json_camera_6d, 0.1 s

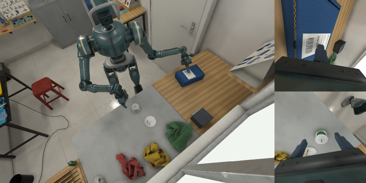R -94 88 1103, 25 52 82, 5 -85 52, 90. L 491 -191 1234, 33 91 23, 16 18 -97, 0. Base. Camera 1116, -11 -51 -86
{"right": {"position": [-0.094, 0.088, 1.103], "rotation": [-0.967, 0.094, 0.236, 0.045, -0.851, 0.523], "gripper": 0.090}, "left": {"position": [0.491, -0.191, 1.234], "rotation": [0.928, -0.362, 0.086, 0.161, 0.185, -0.970], "gripper": 0.000}, "base": [0.000, 0.000, 0.000]}

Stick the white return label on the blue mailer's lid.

{"right": {"position": [-0.094, 0.088, 1.103], "rotation": [-0.967, 0.094, 0.237, 0.045, -0.851, 0.524], "gripper": 0.090}, "left": {"position": [0.483, -0.206, 1.251], "rotation": [0.929, -0.361, 0.086, 0.161, 0.184, -0.970], "gripper": 0.000}, "base": [0.000, 0.000, 0.000]}
